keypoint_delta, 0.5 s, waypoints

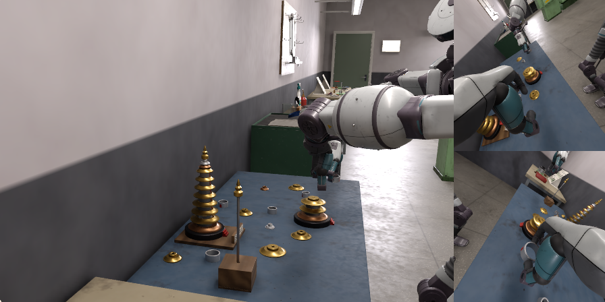R 451 490 1711, -2 100 -3, -44 -4 -90, 26, tips 24 26 133, 25 90 135, 9 55 80. L 280 360 1190, 1 100 3, -17 3 -99, 30, tips 24 -23 134, 24 -93 136, 9 -55 93. Base. Camera 603, 0 21 98, 100 -1 0

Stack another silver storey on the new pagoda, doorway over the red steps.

R404478403494499489513500513t500506498i500494498m500501499 L500500500499500496500500505t499500500i500499500m500500500 B500500500
